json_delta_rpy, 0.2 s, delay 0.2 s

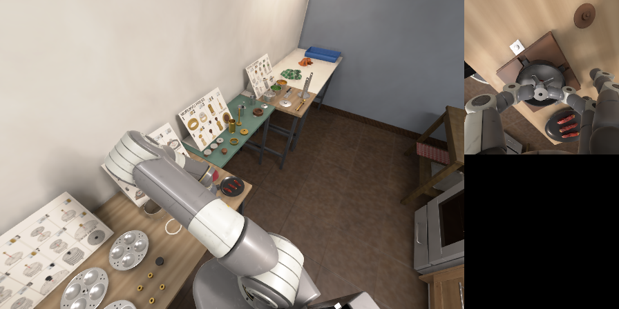R 498 18 51, 0 0 -100, 99 -12 0, 18, tips 0 -23 157, 30 94 176, 0 18 160, -30 94 176. Base. Camera 11 121 975, 61 -30 -74, -44 -90 0

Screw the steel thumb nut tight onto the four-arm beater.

{"arm": {"position": {"x": -0.1, "y": -0.6, "z": 0.1}, "rotation": {"roll": -0.1, "pitch": -0.5, "yaw": -9.6}, "grip": 0.02}}
